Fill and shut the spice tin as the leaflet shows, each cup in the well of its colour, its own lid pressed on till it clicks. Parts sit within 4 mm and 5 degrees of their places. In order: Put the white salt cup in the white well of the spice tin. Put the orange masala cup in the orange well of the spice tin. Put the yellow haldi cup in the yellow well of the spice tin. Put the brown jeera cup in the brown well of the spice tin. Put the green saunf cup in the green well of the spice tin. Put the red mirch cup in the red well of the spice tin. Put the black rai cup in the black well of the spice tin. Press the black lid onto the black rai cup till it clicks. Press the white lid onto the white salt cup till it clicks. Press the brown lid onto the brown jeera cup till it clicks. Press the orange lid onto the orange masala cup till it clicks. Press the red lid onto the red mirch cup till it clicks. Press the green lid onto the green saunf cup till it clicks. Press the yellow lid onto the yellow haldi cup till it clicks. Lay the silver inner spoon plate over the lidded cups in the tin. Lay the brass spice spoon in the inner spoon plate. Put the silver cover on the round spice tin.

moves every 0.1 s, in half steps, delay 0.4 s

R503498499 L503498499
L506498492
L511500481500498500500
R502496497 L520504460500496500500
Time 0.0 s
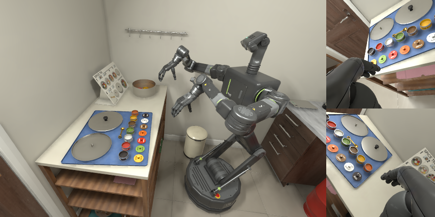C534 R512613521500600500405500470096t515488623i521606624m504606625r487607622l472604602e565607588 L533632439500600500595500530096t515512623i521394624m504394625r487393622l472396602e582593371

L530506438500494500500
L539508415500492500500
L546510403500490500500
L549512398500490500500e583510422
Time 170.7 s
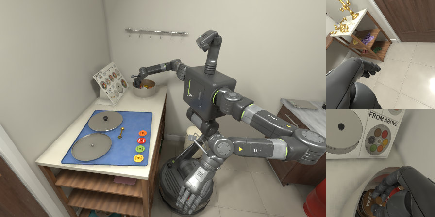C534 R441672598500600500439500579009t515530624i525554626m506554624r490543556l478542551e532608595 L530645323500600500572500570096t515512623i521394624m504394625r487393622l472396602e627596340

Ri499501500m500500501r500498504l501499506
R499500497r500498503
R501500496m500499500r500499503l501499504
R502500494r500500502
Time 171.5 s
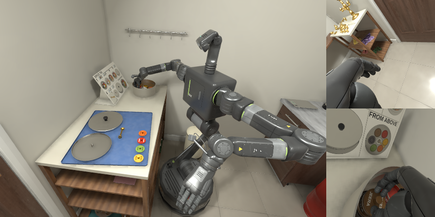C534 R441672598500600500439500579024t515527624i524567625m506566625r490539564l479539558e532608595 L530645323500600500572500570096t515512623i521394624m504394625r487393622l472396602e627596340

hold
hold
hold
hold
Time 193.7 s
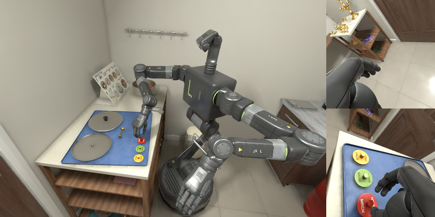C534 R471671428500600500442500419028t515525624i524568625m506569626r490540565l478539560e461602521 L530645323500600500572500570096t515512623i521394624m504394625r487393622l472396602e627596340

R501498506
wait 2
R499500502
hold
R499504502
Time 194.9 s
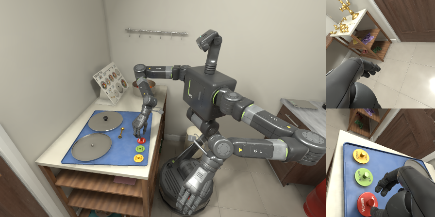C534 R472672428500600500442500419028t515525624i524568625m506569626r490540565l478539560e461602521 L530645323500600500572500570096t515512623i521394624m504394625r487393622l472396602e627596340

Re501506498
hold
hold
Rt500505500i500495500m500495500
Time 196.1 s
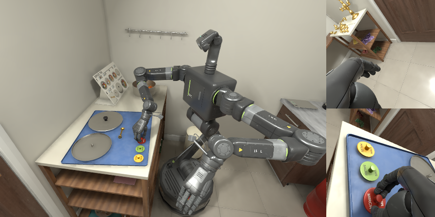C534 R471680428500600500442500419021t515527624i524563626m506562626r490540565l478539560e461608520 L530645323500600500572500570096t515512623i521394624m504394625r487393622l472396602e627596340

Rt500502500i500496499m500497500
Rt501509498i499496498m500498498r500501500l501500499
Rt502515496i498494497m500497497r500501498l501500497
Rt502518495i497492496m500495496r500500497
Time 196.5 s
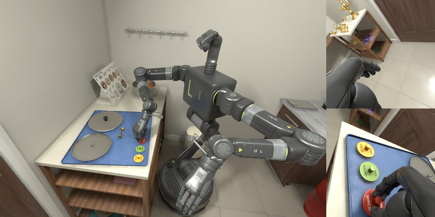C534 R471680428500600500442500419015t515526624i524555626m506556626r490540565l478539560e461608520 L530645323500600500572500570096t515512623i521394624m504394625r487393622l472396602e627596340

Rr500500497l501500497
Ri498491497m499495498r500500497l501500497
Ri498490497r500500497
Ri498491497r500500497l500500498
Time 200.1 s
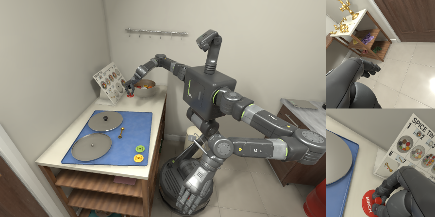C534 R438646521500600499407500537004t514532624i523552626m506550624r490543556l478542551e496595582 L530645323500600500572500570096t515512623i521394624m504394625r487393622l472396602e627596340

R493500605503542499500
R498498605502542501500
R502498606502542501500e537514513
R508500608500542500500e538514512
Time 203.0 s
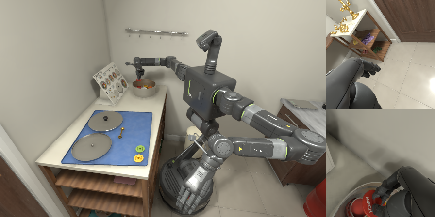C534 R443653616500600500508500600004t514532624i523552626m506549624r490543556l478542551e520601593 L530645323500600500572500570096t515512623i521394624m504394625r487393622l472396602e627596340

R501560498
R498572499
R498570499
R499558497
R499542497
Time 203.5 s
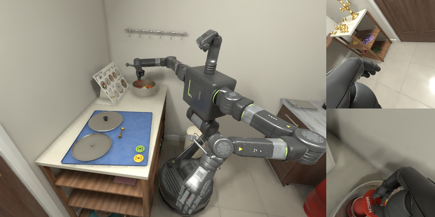C534 R443657616500600500508500600004t514532624i523552626m506550624r490543556l478542551e520602593 L530645323500600500572500570096t515512623i521394624m504394625r487393622l472396602e627596340

R499528497t501515495
R499526497i498489495m500497498
R498526499t502517495i498490496m500495498
R498526499
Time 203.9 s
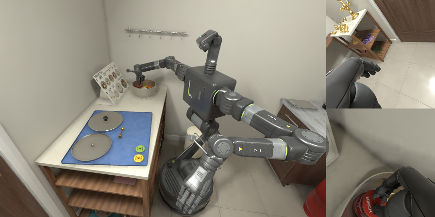C534 R443671616500600500508500600004t514532624i523552626m506550624r490543556l478542551e518602592 L530645323500600500572500570096t515512623i521394624m504394625r487393622l472396602e627596340

hold
hold
hold
hold
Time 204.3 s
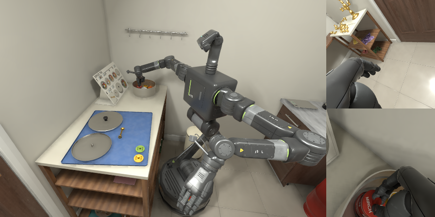C534 R443672616498600501508499600004t514531624i523551626m506549624r490543556l478542551e517601592 L531646322499600501572500570096t515512623i521394624m504394625r487393622l472396602e627596340

R498518499
R498512499
R498504499
R498498499t502513496i498492497m499497498
R498496499t501504499i500497499m500499499
Rt500499500i500501500m500501500
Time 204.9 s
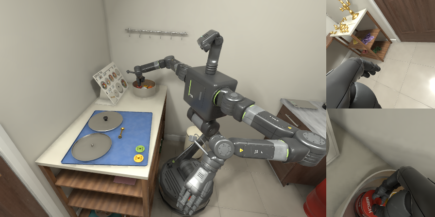C534 R443672616498600501508499600004t515531624i523551626m506549624r490543556l478542551e517601592 L531646323500600500572500570096t515512623i521394624m504394625r487393622l472396602e627596340

Rt500499500
Rt500498500i500502500m500502500
Rt500498500i500502500m500503500
Rt500495500i500508500m500508500r500499501l500499501
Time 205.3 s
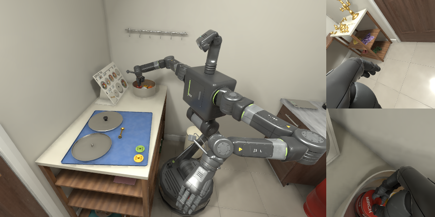C534 R443672616499600500508500600004t514531624i524551626m506549624r490543556l478542551e517602592 L530645323500600500572500570096t515512623i521394624m504394625r487393622l472396602e627596340

Rt501493500i500515499m500517500r500500503
Rt501495500i500512499m500513501r500499504l500499504
Rt501499500i500506500m500507501r500498507l501497505
Rt500503500l501499506
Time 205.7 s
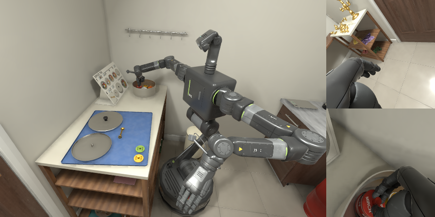C534 R443672616499600500508500600009t514529624i524553626m506551624r490543556l478542551e517601592 L530645323500600500572500570096t515512623i521394624m504394625r487393622l472396602e627596340

R498498496t500504500r500499504
R499498494t500504500r500500502l500501503
R498498492r500500502l500500502
hold
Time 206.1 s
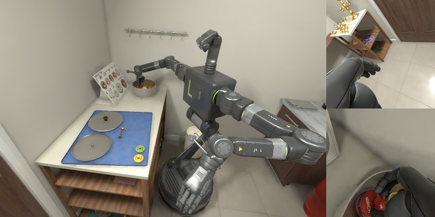C534 R443672616499600500508500600029t515523624i524567625m506567625r490541561l478540554e517601592 L530645323500600500572500570096t515512623i521394624m504394625r487393622l472396602e627596340

R497500493
R497500493
hold
hold
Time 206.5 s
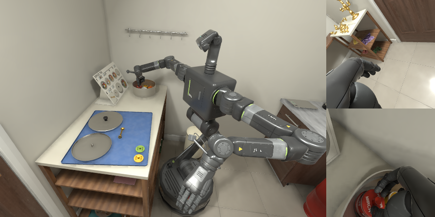C534 R443672615499600500508500600024t515527624i524567626m506566625r490540565l478540559e517601592 L530645323500600500572500570096t515512623i521394624m504394625r487393622l472396602e627596340

hold
hold
hold
R500498500
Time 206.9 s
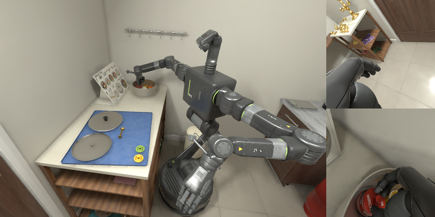C534 R443672615499600500508500600024t515527624i524567626m506566625r490540566l478539560e517601592 L530645323500600500572500570096t515512623i521394624m504394625r487393622l472396602e627596340

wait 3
R499486497
R499468497
R498438499
R497414493500498500500t500498500i500502500m500502500
R495404472500490500500
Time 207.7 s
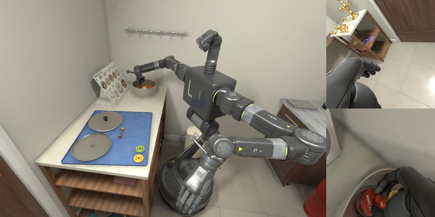C534 R443672615499600500508500600024t515527624i524567626m506566625r490540566l478539560e517601592 L530645323500600500572500570096t515512623i521394624m504394625r487393622l472396602e627596340

R493412444501480498500e509508501
R488442416501468498500
R485472399501462498500
R483494391500458500500
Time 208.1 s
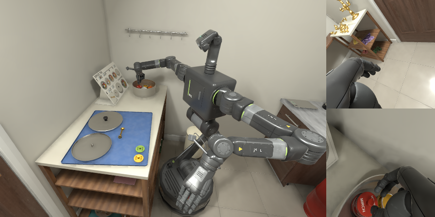C534 R443661615499600500508500600025t515527624i524567626m506567625r490540566l478539560e520602593 L530645323500600500572500570096t515512623i521394624m504394625r487393622l472396602e627596340

R483498391498458499500
R483500391498460499500
R483498391498460499500
R484500389500458500500
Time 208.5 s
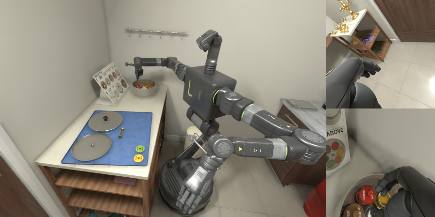C534 R441649601499600500489500599028t515526624i524568626m506568625r490540566l478539560e521602593 L530645323500600500572500570096t515512623i521394624m504394625r487393622l472396602e627596340

R485498392500458500500
R485500392500458500500
R485500395498460499500
R488500394498460499500
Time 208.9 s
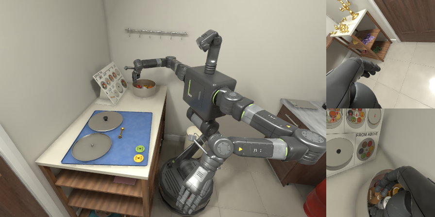C534 R438649579500600500462500592028t515525624i524568626m506568625r490540566l478539560e518601592 L530645323500600500572500570096t515512623i521394624m504394625r487393622l472396602e627596340

R492498392498458499500
R497498391500458500500
R501498393500458500500
R504500396500458500500
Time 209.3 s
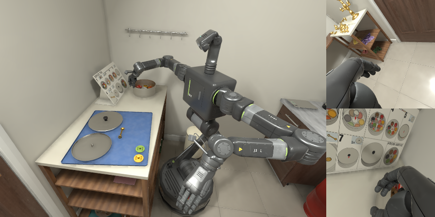C534 R436649558500600500437500578028t515526624i524568626m506568625r490540566l478539560e512599590 L530645323500600500572500570096t515512623i521394624m504394625r487393622l472396602e627596340

R508500396498458499500
R511500396498458499500e458486473 Le499500502
R513498397497460501500e454484471
R513498397499460502500e452484467
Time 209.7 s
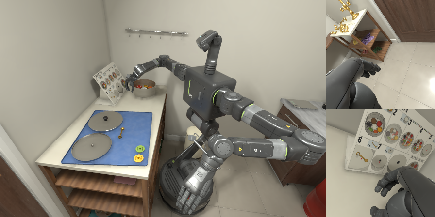C534 R435649537500600500418500557028t515526624i524568626m506568625r490540566l478539560e503598586 L530645323500600500572500570096t515512623i521394624m504394625r487393622l472396602e627596340

R515500398500460500500e451488461
R513500397500458500500e451488454
R513500397498458499500e453484453
R515500398498458499500
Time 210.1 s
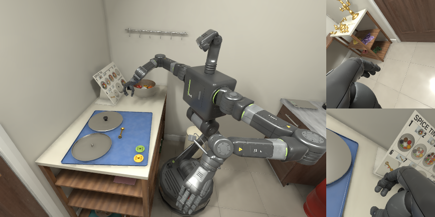C534 R437649516500600500405500531028t515526624i524568626m506568625r490540566l478539560e494595581 L530645323500600500572500570096t515512623i521394624m504394625r487393622l472396602e627596340

R516498399500460500500
R522500398500458500500
R525498398499458502500e458490442
R528498400497460501500e461490441
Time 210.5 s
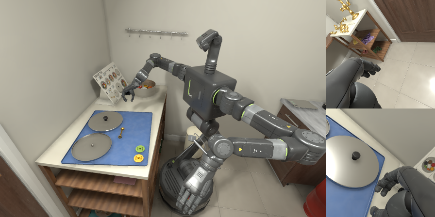C534 R440649496500600500400500503028t515526624i524568626m506568625r490540566l478539560e484593572 L530645323500600500572500570096t515512623i521394624m504394625r487393622l472396602e627596340

R534498402498460499500e462490435
R538498402498458499500e466488433
R540500404500458500500
R540500404500458500500
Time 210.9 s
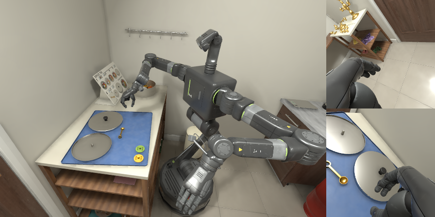C534 R444649475500600500403500475028t515525624i524568626m506568625r490540566l478539560e475591560 L530645323500600500572500570096t515512623i521394624m504394625r487393622l472396602e627596340

R543498403498460499500
R544502401498460499500
R543504403497460501500e481498419
R543512403499458502500e483502420
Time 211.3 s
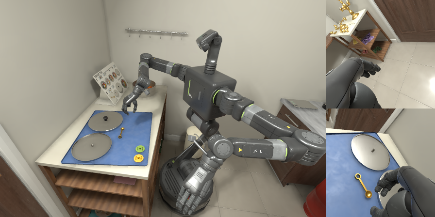C534 R451649458500600500412500452028t515526624i524568626m506568625r490540566l478539560e468588547 L530646323500600500572500570096t515512623i521394624m504394625r487393622l472396602e627597340

R540520406499458502500e488504416
R542536408498460499500
R539552412498462499500
R531572431498470499500
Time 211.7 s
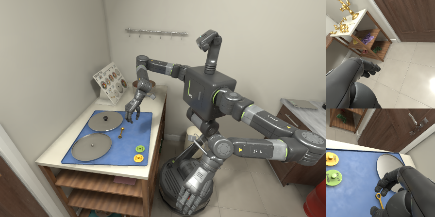C534 R459650438501600501429501429028t515526624i524568626m506568625r490540566l478539560e463588531 L530645323500600500572500570096t515512623i521394624m504394625r487393622l472396602e627597340

R521580452499480502500
R510566478499490502500
R503544495
R499520502
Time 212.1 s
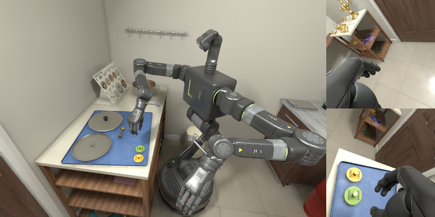C534 R468655419500600501452501412028t515525624i524568626m506568625r490540566l478539560e461591514 L530645322500600500572500570096t515512623i521394624m504394625r487393622l472396602e627596340

R501508503498500499500
hold
hold
hold
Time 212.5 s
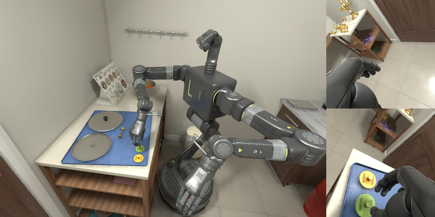C534 R471669410500600501464501407028t515525624i524568626m506568625r490540566l478539560e461600507 L530646323500600500572500570096t515512623i521394624m504394625r487393622l472396602e627596340

hold
hold
R501498506
R500498507
Re499492497
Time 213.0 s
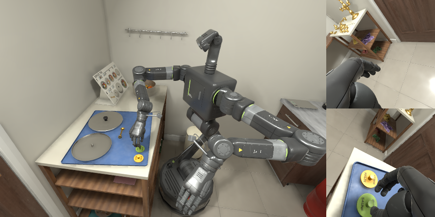C534 R471671410500600500464500407028t515525624i524568626m506568625r490540566l478539560e461601507 L530645323500600500572500570096t515512623i521394624m504394625r487393622l472396602e627596340

hold
hold
hold
R501506503
R501518503
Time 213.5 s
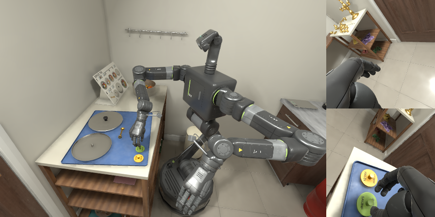C534 R471671411500600500464500407028t515525624i524568626m506568625r490540566l478539560e461601508 L530646323500600500572500570096t515512623i521394624m504394625r487393622l472396602e627596340

R501534503
R501544503
R499540502
R499528502
R499512502
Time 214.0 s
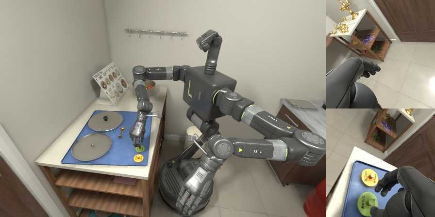C534 R472672411500600500464500407028t515525624i524568626m506568625r490540566l478539560e461601507 L530645323500600500572500570096t515512623i521394624m504394625r487393622l472396602e627597340

R501504503
hold
Rt500505500i500494500m500495500
hold
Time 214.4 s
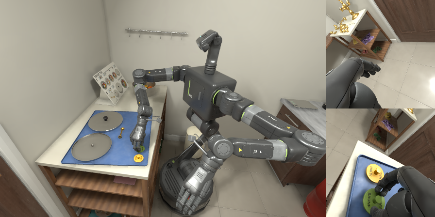C534 R472680411501600500464500407028t515525624i524568626m506568625r490540566l478539560e461606507 L530645323500600500572500570096t515512623i521394624m504394625r487393622l472396602e627597340

Ri500493499m500495500
Rt500504500i500493499m500495500
Ri500494500m500495500
Rt500504500i500496500m500495500
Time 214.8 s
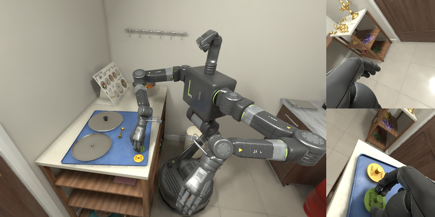C534 R472680411500600500464500407026t515526624i524568626m506567625r490540566l478539560e461607507 L530645323500600500572500570096t515512623i521394624m504394625r487393622l472396602e627597340

Rt500504500i500495500m500495500
Rt500505500i500495500m500495500
Rt500503500i500495500m500497500
Rt500504499i499498499m500498499
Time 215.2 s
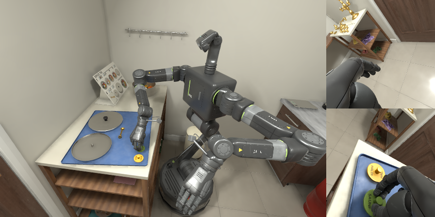C534 R472680411500600500464500407013t515532624i524558625m506560625r490540566l478539560e461607507 L530645323500600500572500570096t515512623i521394624m504394625r487393622l472396602e627597340

Rt501511496i498496498m500495497r500500498l501500498
Rt501517494i498494497m499493496r500500497
Rt502518494i498492497m499492496r500500497l501500497
Rt501517494m499491496r500500497
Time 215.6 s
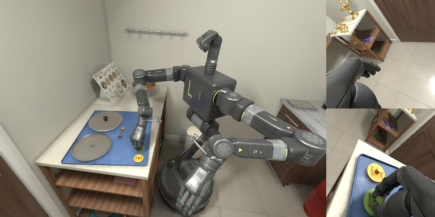C534 R472680411500600500464500407007t515533625i525554626m506556626r490540566l478539560e461607507 L530645323500600500572500570096t515512623i521394624m504394625r487393622l472396602e627597340

Ri498492497r500500497l500500498
Rr500500497l500500498
hold
R499498502r500500497l500501498
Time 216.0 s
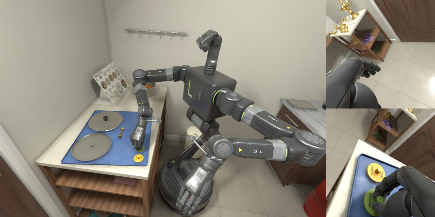C534 R472681411500600500464500407004t515536624i524554625m506556625r490540564l479539558e461607507 L530645323500600500572500570096t515512623i521394624m504394625r487393622l472396602e627597340

R499486502
R499470502r500501497l500501498
R501440503e497460501
R498414506e496440509
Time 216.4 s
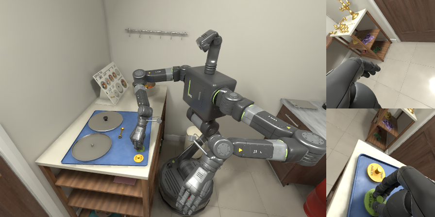C534 R472680411500600500464500407004t515536624i524554625m506556625r490540560l479539555e461607507 L530645323500600500572500570096t515512623i521394624m504394625r487393622l472396602e627597340

R495396518r499501499l500501499e498428520
R492392533
R483400556
R476416576500500500500t500516494r500502499
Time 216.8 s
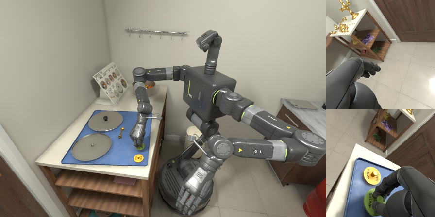C534 R471673411500600500464500407004t515536624i524554625m506556625r490541557l479541552e461604507 L530645323500600500572500570096t515512623i521394624m504394625r487393622l472396602e627597340

R470440596
R468462607e521476610
R464482616
R464492616
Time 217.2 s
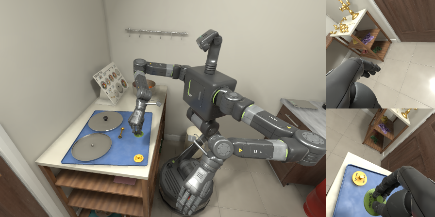C534 R469653418500600500464500407004t515536624i524554625m506556625r490542556l478542552e461590515 L530646322500600500572500570096t515512623i521394624m504394625r487393622l472396602e627596340

R464498616
R465500617
R468500617
R470500618e567514597
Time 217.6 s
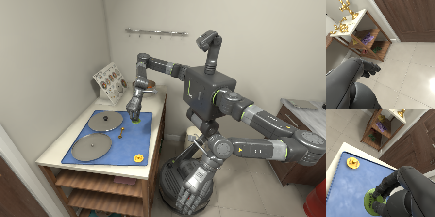C534 R463646439500600500464500407004t515536624i524554625m506556625r490543556l478542551e465585537 L530645323500600500572500570096t515512623i521394624m504394625r487393622l472396602e627597340

R474498618502502501500
R481498618
R489500621
R492500621501500498500
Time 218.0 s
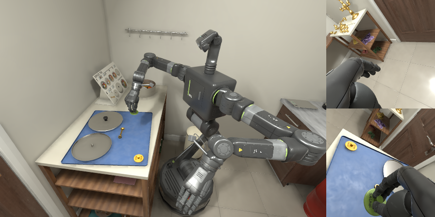C534 R457646459500600499464499407004t515536624i524554625m506556625r490543556l478542551e475589560 L530645323500600500572500570096t515512623i521394624m504394625r487393622l472396602e627597340

R495500620
R497500620
R498500618
R498500618e585528535
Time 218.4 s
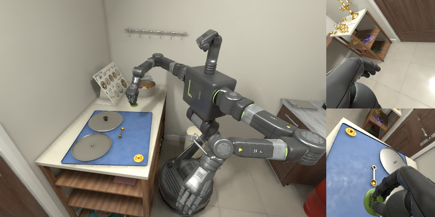C534 R453646486499600500463499407004t515536624i524554625m506556625r490543556l478542551e490593577 L530645323500600500572500570096t515512623i521394624m504394625r487393622l472396602e627596340

R500500619e582530530
R503500619e577532522
R508500618
R514500617
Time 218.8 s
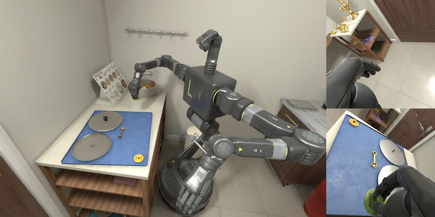C534 R453646509500600500463500407004t515536624i524554625m506556625r490543556l478542551e509598589 L530645323500600500572500570096t515512623i521394624m504394625r487393622l472396602e627596340

R522500615501502498500t499515495
R526498613
R529500613e559522502
R531500614
